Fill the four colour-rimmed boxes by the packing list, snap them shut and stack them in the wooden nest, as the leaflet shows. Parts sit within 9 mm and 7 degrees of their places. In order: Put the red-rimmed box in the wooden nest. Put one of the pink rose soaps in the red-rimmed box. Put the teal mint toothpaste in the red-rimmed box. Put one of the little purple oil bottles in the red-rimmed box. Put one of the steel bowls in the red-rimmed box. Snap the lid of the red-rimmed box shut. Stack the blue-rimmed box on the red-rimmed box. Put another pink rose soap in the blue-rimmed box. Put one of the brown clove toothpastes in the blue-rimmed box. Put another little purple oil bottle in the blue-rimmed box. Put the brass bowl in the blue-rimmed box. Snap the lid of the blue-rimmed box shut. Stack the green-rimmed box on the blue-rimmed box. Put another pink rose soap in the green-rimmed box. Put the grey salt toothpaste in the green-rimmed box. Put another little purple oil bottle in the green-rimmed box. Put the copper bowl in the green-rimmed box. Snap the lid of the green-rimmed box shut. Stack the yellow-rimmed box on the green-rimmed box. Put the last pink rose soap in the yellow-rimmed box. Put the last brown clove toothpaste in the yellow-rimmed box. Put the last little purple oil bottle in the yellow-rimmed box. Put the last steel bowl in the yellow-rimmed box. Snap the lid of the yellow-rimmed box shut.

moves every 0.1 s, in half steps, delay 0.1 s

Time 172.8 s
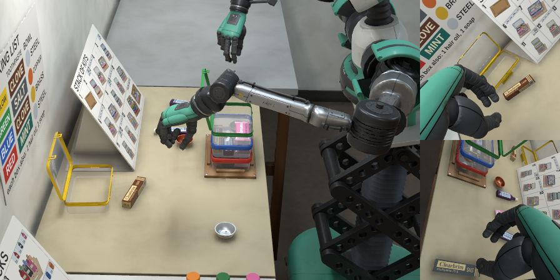C533 R525732738503600506459507409033t515523625i524570626m506571625r490540566l478539560e602693798 L484717589492600503593509465015t515468624i524438625m507438625r490460566l478461559e589682549

R500588532492466502500t500499500i500501500
R500580512494472502500
R500560502496478502500
R502532500
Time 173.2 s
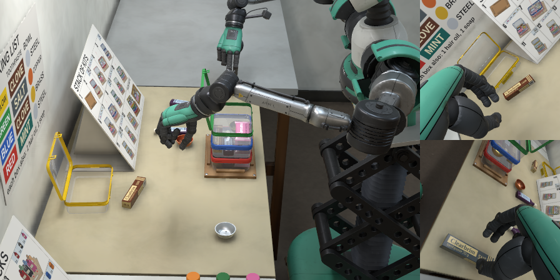C533 R524749744500600501481501402034t515523625i524571626m506571625r490540566l478539560e604695798 L483717589492600503593509465015t515468624i524438625m507438625r490460566l478461559e589682549

hold
R500500500500500500500
hold
hold
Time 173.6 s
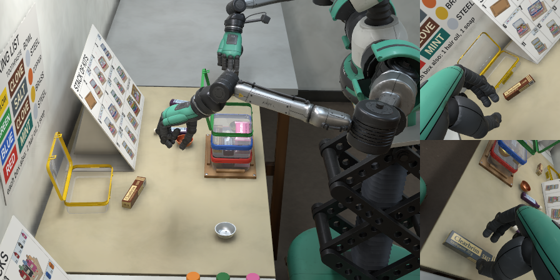C533 R524752744500600500484500401034t515522625i524571626m506571625r490540566l478539560e603696798 L484717589492600503593509465015t515468624i524438625m507438625r490460566l478461559e589682549

R500510498500502500500
R500520496
R500524496498502500500
R500524498
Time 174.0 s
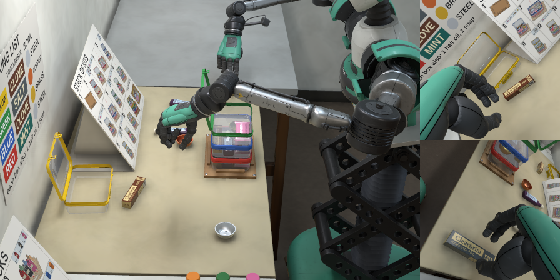C533 R524755743500600500483500401034t515522625i524571626m506571625r490540566l478539560e602697798 L484717589492600503593509465015t515468624i524438625m507438625r490460566l478461559e589682549

R500530500
R502534500
R502530500
R500524500t500504500i500496500m500497500e498498500
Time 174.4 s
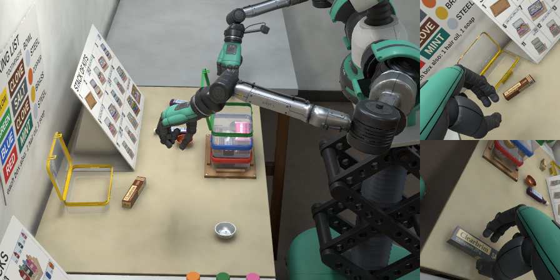C533 R524761743500600499482499402034t515522625i524571626m506571625r490540566l478539560e602698797 L483717589492600503593509465015t515468624i524438625m507438625r490460566l478461559e589682549

R500514500t500506500i500493500m500492500
R500506500t500506500m500495500
Rt500505500i500493500m500495500
Rt500501500i500498500m500499500
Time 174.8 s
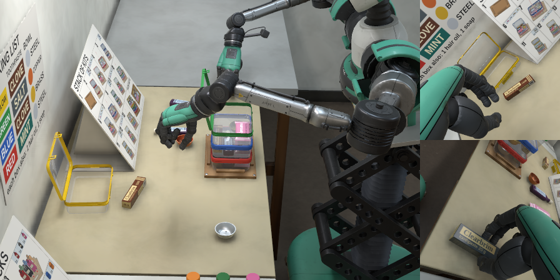C533 R524764743500600499482499402023t515527625i524565626m506565625r490540566l478539560e601698797 L483717589492600503593509465015t515468624i524438625m507438625r490460566l478461559e589682549

Rt501509497i499495498m500496498r500500499l501500499
Rt502517495i499492497m499493497r500500497l501500497
R500498500t502522492i499489496m499490496
R500484500t502521493r500500497l501500497
R500466500i498489496r500500497l501500497
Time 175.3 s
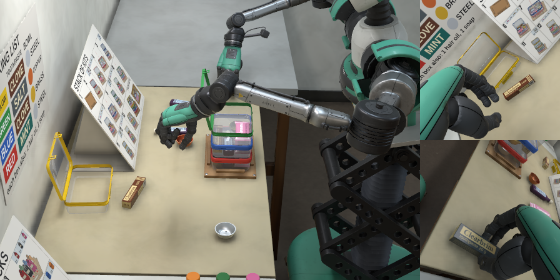C533 R524764743500600499482499402020t515529624i524564625m506564625r490540563l479539557e601698797 L483717589492600503593509465015t515468624i524438625m507438625r490460566l478461559e589682549

R502446496m500490496r500500497
R504432488r500500497l500500498
R510426464r500500497l500500498
R518428438
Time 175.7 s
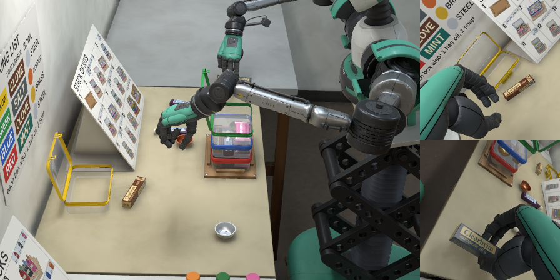C533 R525752741500600499482500402020t515529624i523564625m506564625r490540560l479539554e602696798 L483717589492600503593509465015t515468624i524438625m507438625r490460566l478461559e589682549

R520434424500506500500i499489497r500501498l500501498
R520440424498512500500
R518450432492526500500
R514458442488540502500r499501499l500501499
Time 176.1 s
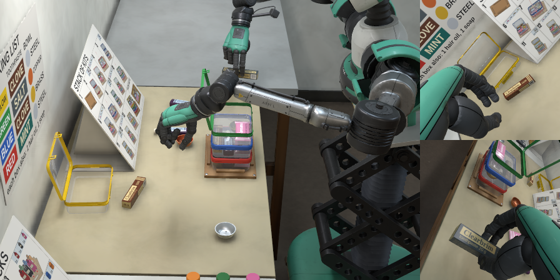C533 R529738725500600499476499403020t515529624i524564625m507564625r491540557l479540552e601695797 L483717589492600503593509465015t515468624i524438625m507438625r490460566l478461559e589682549

R510466444488548500500
R506468442488550496500
R498472440490550490500r500502499l500501499
R494476440492548486500
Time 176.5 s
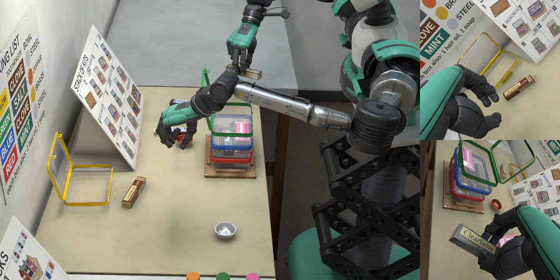C533 R531731713500600491444492418020t515529624i524564625m507564625r490541557l478541551e603693798 L484717589492600503593509465015t515468624i524438625m507438625r490460566l478461559e589682549

R488480438496548486500e440502484
R484484438498550490500
R480488436500550496500
R478492436502550504500
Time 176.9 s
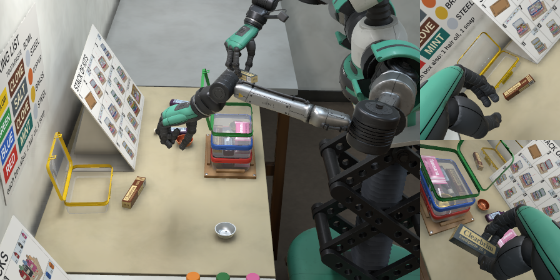C533 R528727700505599487418497443020t515529624i524564625m507564625r490543556l478542550e590694794 L483717589492600503593509465015t515468624i524438625m507438625r490460566l478461559e589682549

R476494436504550510500
R474498438504548516500
R476498442504544524500
R482500448502540530500
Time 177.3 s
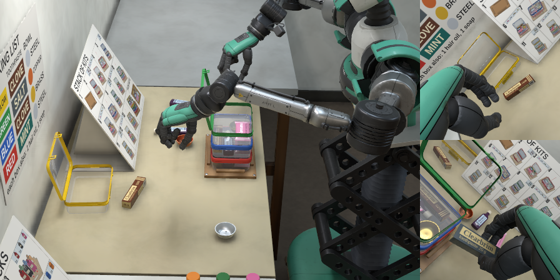C533 R522726686492599490404490475020t515529624i524564625m507564625r490543556l478542550e571695782 L483717589492600503593509465015t515468624i524438625m507438625r490460566l478461559e589682549

R484502454502536534500
R486502460502532534500
R490502468500526528500e460502436
R492502474500520520500
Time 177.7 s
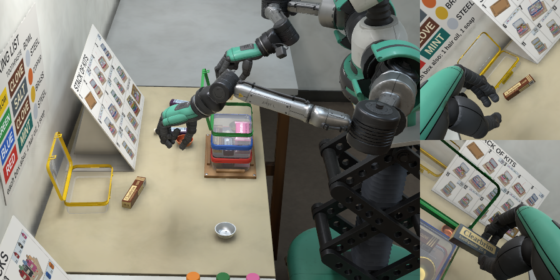C533 R518726676465594496406465501020t515529624i524564625m507564625r490543556l478542550e555697764 L483717589492600503593509465015t515468624i524438625m507438625r490460566l478461559e589682549

R494500486500512510500
hold
hold
hold
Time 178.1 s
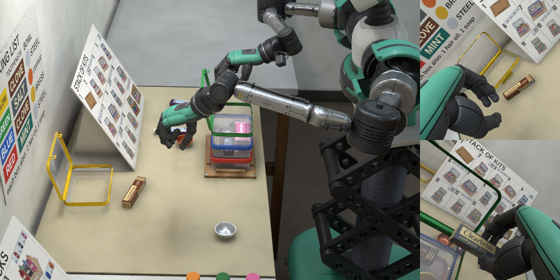C533 R516726674461592498408461507020t515529624i524564625m507564625r490543556l478542550e553698760 L483717589492600503593509465015t515468624i524438625m507438625r490460566l478461559e589682549

hold
B500507500
B501520500
B501533500
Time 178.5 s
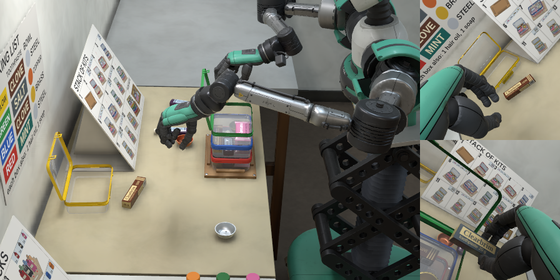C533 R516726673461592497408461507020t515529624i524564625m507564625r490543556l478542550e553698759 L483717588492600502593509465015t515468624i524438625m507438625r490460566l478461559e589682548

B501542501
B500545501
Rt503521493 B500543500
B501535500
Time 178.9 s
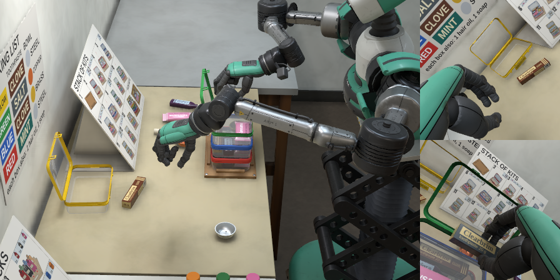C533 R516726653461592498408461506020t515529624i524564625m507564625r490543556l478542550e553698742 L483717568492600503593509465015t515468624i524438625m507438625r490460566l478461559e589682531

B501523500
hold
hold
hold
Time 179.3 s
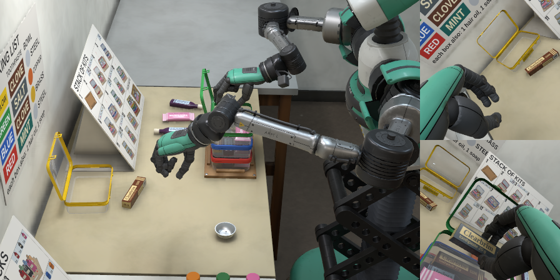C533 R516726646461592498408461506020t515529624i524564625m507564625r490543556l478542550e552698732 L483717560492600503593509465015t515468624i524438625m507438625r490460566l478461559e589682521

hold
hold
hold
hold
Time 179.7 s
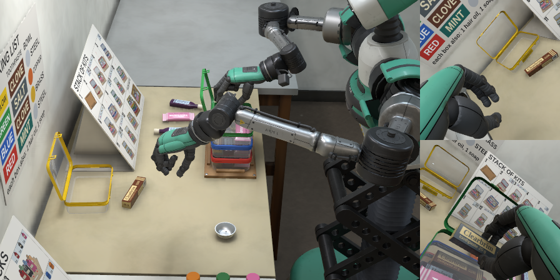C533 R516726646461592498408461506020t515529624i524564625m507564625r490543556l478542550e552698732 L483717560492600503593509465015t515468624i524438625m507438625r490460566l478461559e588682521

hold
R504506506
R506512506
R504514504
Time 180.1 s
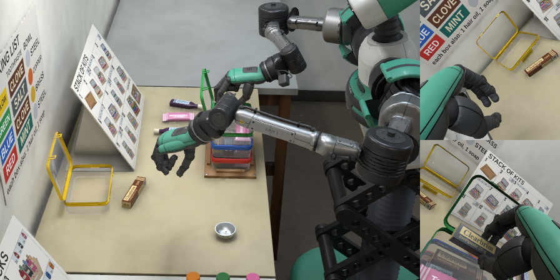C533 R516727647461592498408461506020t515529624i524564625m507564625r490543556l478542550e553698732 L483717561492600503593509465015t515468624i524438625m507438625r490460566l478461559e589682521

R500514502
R500522500
R500530500
R500532500
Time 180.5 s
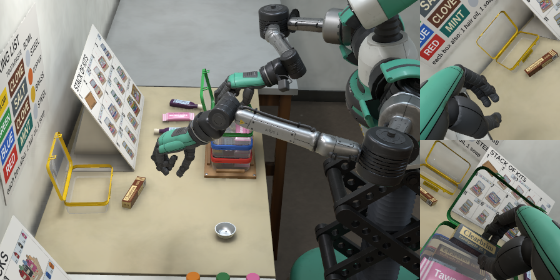C533 R516731647461592498408461506020t515529624i524564625m507564625r490543556l478542550e553700733 L483717561492600503593509465015t515468624i524438625m507438625r490460566l478461559e589682521

R500528500
R502522500
R500516500t503516495i498491497m499493497
Rt501505499i499497499m500497499
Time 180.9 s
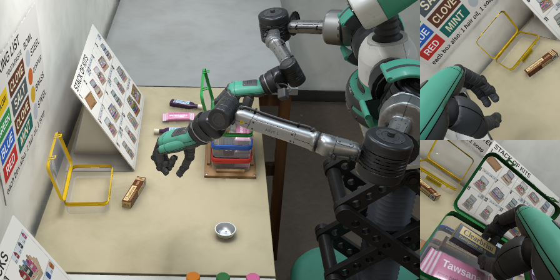C533 R517737647461592498408461506020t515529624i524564625m507564625r490543556l478542550e554703733 L483717561492600503593509465015t515468624i524438625m507438625r490460566l478461559e588682521

Rt500499500i500501500m500501500
hold
Rt500499500i500502500m500502500
Rt500498500i500502500m500502500
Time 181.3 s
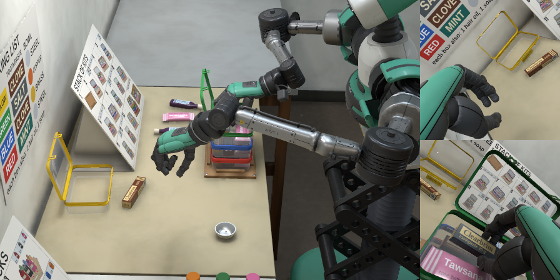C533 R516737647461592498408461506023t515527624i524565626m507565625r490543556l478542550e554703733 L483717561492600503593509465015t515468624i524438625m507438625r490460566l478461559e588682521

Ri500502500m500502500
Rt500498500
R502500500500500502500
R498498500502500504500
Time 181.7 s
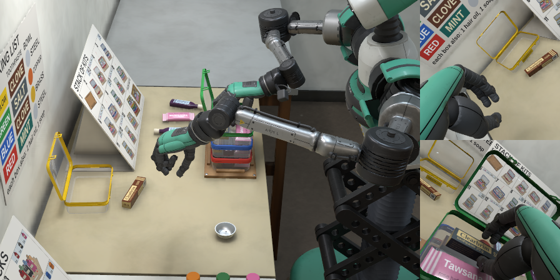C533 R516737647461592498408461506027t515526624i524568626m507568625r490543556l478542550e554703733 L483717561492600503593509465015t515468624i524438625m507438625r490460566l478461559e588682521

R496498500504498508500t500502500i500497500m500498500r500497510l501497509e498490498
R494498500504498510500t500503500m500499500
R494498500504498510500t500509498i499495499m500496499r500499505l500499505
R496502498504498512500t500501500i500497500m500498500r500500502l500500502
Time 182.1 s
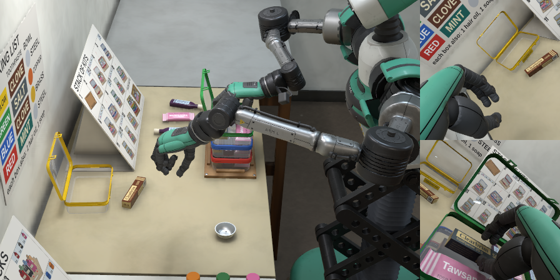C533 R515737647456590499410456504023t515528624i524565626m507566625r490540565l479539558e553702733 L483717561492600503593509465015t515468624i524438625m507438625r490460566l478461559e589682521

R498502498504498516500t500502501i500496500m500496501
R500502500504500516500t500501501m500496501
R500502500502500514500t500503500
Rt500504499i499497499m500497499
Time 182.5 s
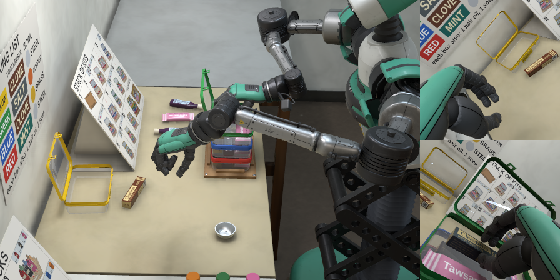C533 R514737647446584501416446502015t515531624i524561625m507561626r490540566l479539559e553703731 L483717561492600503593509465015t515468624i524438625m507438625r490460566l478461559e589682521

R500500500500500504500t500502500i500499500m500499500
Ri500501500
hold
Ri500501500
hold
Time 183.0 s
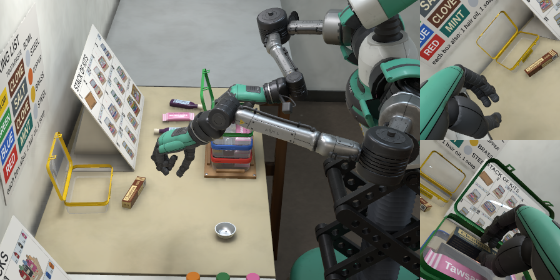C533 R514737647444583501417444502012t515534624i524560625m507560626r490540566l479539559e553703731 L483717561492600503593509465015t515468624i524438625m507438625r490460566l478461559e589682521

R502500498
hold
hold
hold
R500472500
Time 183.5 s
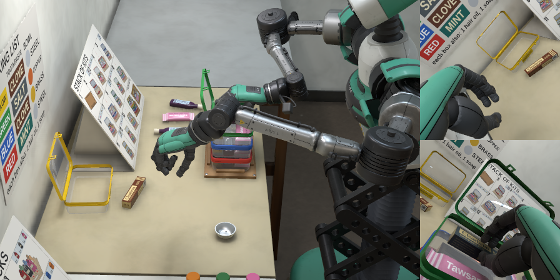C533 R514737647444583501417444502012t515534624i524560625m507560626r490540566l479539559e553703731 L483717561492600503593509465015t515468624i524438625m507438625r490460566l478461559e589682521

R502446504500504498500t500498500i500501500m500502500e494474500
R510440532500522494500e494474498
R518452556498538490500t500497500i500502500m500503500e494474496
R518472560498538490500i500502500e494422500
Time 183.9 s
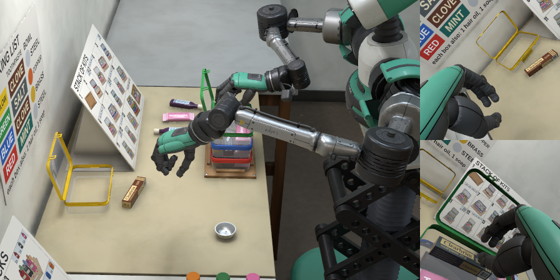C533 R516728651447584507416446511015t515532624i524561625m507562626r490540566l479539559e552700731 L483717561492600503593509465015t515468624i524438625m507438625r490460566l478461559e588682521

R514488556498532492500e500388500
R512492554498528494500e508396502
R514496556498528494500t500499500i500502500m500501500e514420504
R506498574498536492500e522434514
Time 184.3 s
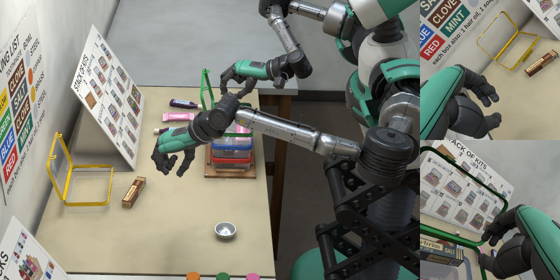C533 R519726664454587516418451531018t515530624i524563625m507563626r490540566l479539559e552681731 L483717561492600503593509465015t515468624i524438625m507438625r490460566l478461559e588682521

R496494594496546490500t500498500i500502500m500502500e532438530
R480498604494552488500t500498500i500502500m500502500e536450534 Le500494498
R462498602492554488500t500498500m500502500e534454526
R444502594490552488500t500497500i500502500m500502500e528456510
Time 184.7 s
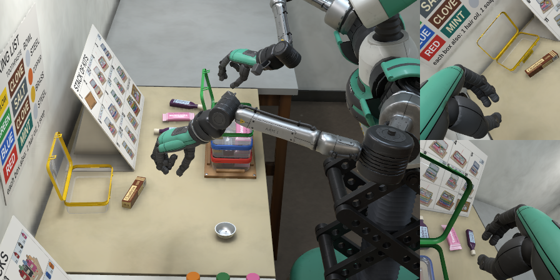C533 R517725684468591526430458558022t515528624i524566625m507566626r490540566l479539559e559669737 L483717561491600503593509465015t515468624i524438625m507438625r490460566l478461559e589681521

R430496588490552490500m500502500e520456498
R422496582490552492500t500497500i500502500m500503500e504480492
R418498578490552494500i500502500e488504486
R416510576488552496500t500498500i500503500m500502500e478520482
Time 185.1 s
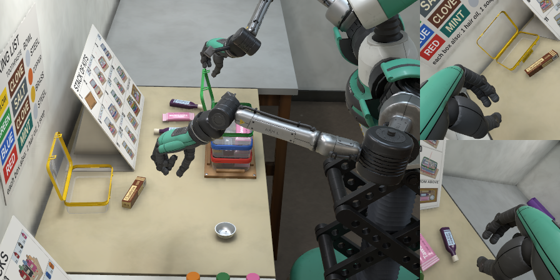C533 R500725704487595528459469586029t515525624i524568625m507569626r490540566l479539559e562662737 L483717561491600503593509465015t515468624i524438625m507438625r490460566l478461559e589681521

R416520574488552498500t500498500m500502500
R426540566488552498500t500497500i500503500m500503500
R440564556488550498500m500502500
R460582538490548500500t500497500i500502500m500502500
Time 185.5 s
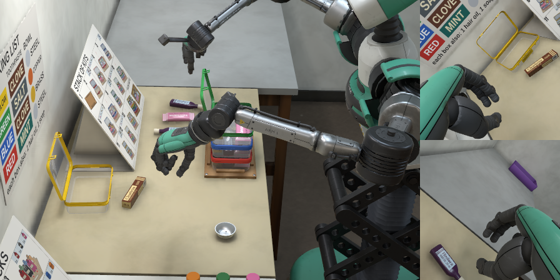C533 R486732716498597522490478597034t515523624i524571625m507572626r490540566l479539559e557668733 L483717561492600503593509465015t515468624i524438625m507438625r490460566l478461559e589682521

R480592520490546502500
R494582508492538504500i500502500m500502500
R500564502494528504500i500501500e486540478
R500536500496516502500e492516482
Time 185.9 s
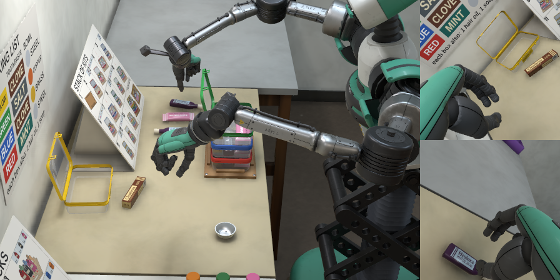C533 R483750720504599515521485597038t515521624i524573625m507574626r490540566l479539559e550681725 L483717561492600503593509465015t515468624i524438625m507438625r490460566l478461559e589682521

Re498506494
hold
hold
hold
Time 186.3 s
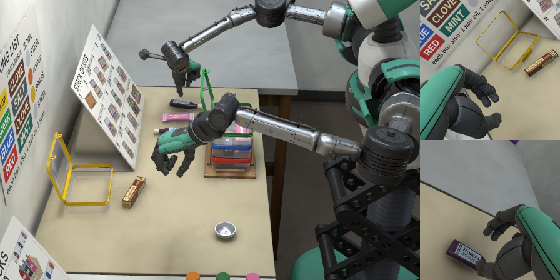C533 R483753720504599514525486596039t515520624i524574625m507574626r490540566l479539559e548684723 L483717561492600503593509465015t515468624i524438625m507438625r490460566l478461559e589682521

hold
R496520500500502502500
R490540502
R492546500
R496538500
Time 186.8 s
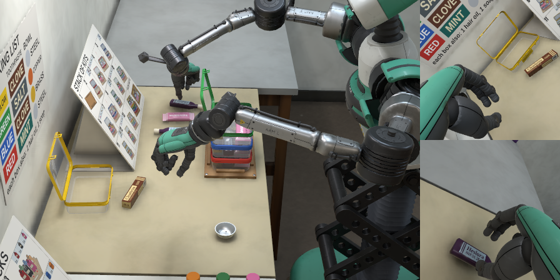C533 R482757720503599513526486596039t515520624i524574625m507574626r490540566l479539559e548687721 L483717561492600503593509465015t515468624i524438625m507438625r490460566l478461559e589682521

R500530500
R502524500t500503500i500498500m500496499
R500514500t500508500i500492500m500491499
R500508500t500502500i500497500m500498500
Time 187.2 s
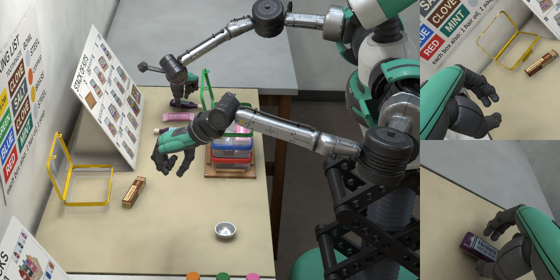C533 R481764720503599513526486596037t515521624i524573625m507573625r490540566l479539559e547691720 L483717561492600503593509465015t515468624i524438625m507438625r490460566l478461559e589682521

Rt501506499i500497500m499497500r500500499l500500499
Rt501513497i499495499m499494498r500500497l500500498
Rt502521494i499490498m499490497l501500497
Ri499491497r500500497l501501497
